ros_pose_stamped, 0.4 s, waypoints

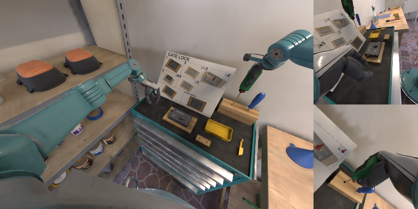R 659 -303 232, 1 -2 -100, 94 -34 2, 36, tips 15 21 124, 24 72 125, 6 71 125. L 538 156 92, -39 -16 -91, -37 93 0, 13, tips 15 -27 124, 15 -66 125, 6 -44 74. Base. Camera 107 21 543, 66 18 -73, 26 -97 0
right_pose: {position: {x: 0.6595, y: -0.3031, z: 0.2316}, orientation: {x: 0.820, y: 0.572, z: -0.003, w: 0.012}}
right_gripper: {position: 0.0359}
right_thumb: {thumb_x: 0.0154, thumb_y: 0.0206, thumb_z: 0.1241}
right_index: {index_x: 0.0242, index_y: 0.0715, index_z: 0.1254}
right_middle: {middle_x: 0.0063, middle_y: 0.0714, middle_z: 0.1253}
left_pose: {position: {x: 0.5385, y: 0.1558, z: 0.0923}, orientation: {x: 0.186, y: -0.959, z: 0.043, w: 0.212}}
left_gripper: {position: 0.0127}
left_thumb: {thumb_x: 0.0150, thumb_y: -0.0271, thumb_z: 0.1245}
left_index: {index_x: 0.0153, index_y: -0.0657, index_z: 0.1251}
left_middle: {middle_x: 0.0063, middle_y: -0.0438, middle_z: 0.0740}
base: {forward: 0.0000, left: 0.0000, turn_left: 0.000}

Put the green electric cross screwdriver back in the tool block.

right_pose: {position: {x: 0.6579, y: -0.3027, z: 0.2264}, orientation: {x: 0.820, y: 0.572, z: 0.002, w: 0.018}}
right_gripper: {position: 0.0208}
right_thumb: {thumb_x: 0.0174, thumb_y: 0.0495, thumb_z: 0.1152}
right_index: {index_x: 0.0224, index_y: 0.0560, index_z: 0.1214}
right_middle: {middle_x: 0.0056, middle_y: 0.0562, middle_z: 0.1200}
left_pose: {position: {x: 0.5382, y: 0.1559, z: 0.0923}, orientation: {x: 0.186, y: -0.959, z: 0.043, w: 0.212}}
left_gripper: {position: 0.0124}
left_thumb: {thumb_x: 0.0155, thumb_y: -0.0268, thumb_z: 0.1242}
left_index: {index_x: 0.0151, index_y: -0.0662, index_z: 0.1251}
left_middle: {middle_x: 0.0056, middle_y: -0.0437, middle_z: 0.0741}
base: {forward: -0.0002, left: 0.0000, turn_left: 0.000}
